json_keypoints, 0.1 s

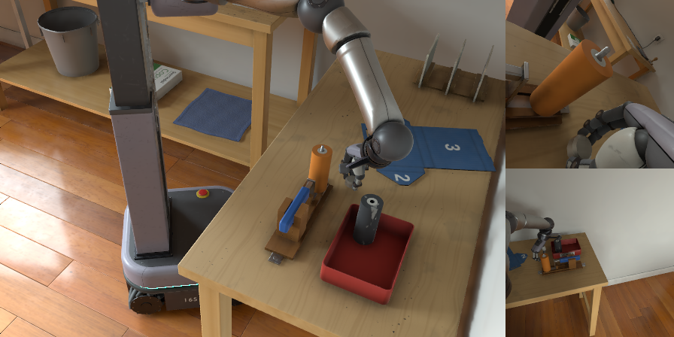R 372 -467 46, 0 0 -100, -7 100 0, 22, tips 13 21 104, 20 55 105, 5 55 105, -8 34 50. Base. Camera 37 -1233 773, 12 74 -66, 99 -13 3
{"arm": {"points": [371.9, -466.6, 165.5, 373.7, -488.1, 45.6, 370.8, -446.1, 45.4], "thumb": [12.7, 20.6, 104.2], "index": [20.3, 55.3, 105.5], "middle": [5.4, 55.2, 105.2], "ring": [-8.5, 33.8, 50.0]}, "base": [0.0, 0.0, 0.000]}

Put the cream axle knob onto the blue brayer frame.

{"arm": {"points": [371.6, -467.1, 205.6, 376.8, -480.1, 85.6, 367.1, -454.8, 85.5], "thumb": [14.2, 34.2, 100.7], "index": [19.0, 47.4, 103.4], "middle": [5.2, 48.5, 102.9], "ring": [-8.5, 33.8, 48.9]}}
